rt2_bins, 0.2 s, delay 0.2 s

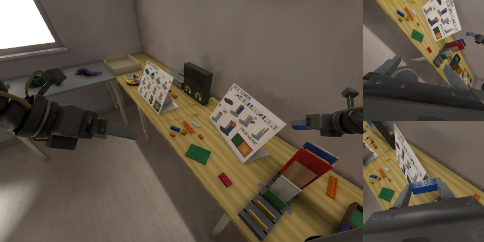R 433 -539 335, 70 -14 -70, -20 -98 0, 62. L 383 99 450, 30 -60 -74, -51 -76 41, 110. Base. Camera 132 -16 698, 73 -13 -67, -18 -98 0

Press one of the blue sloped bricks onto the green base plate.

0 128 128 128 128 128 128 134 128 128 128 128 128 128 0 134 128 151
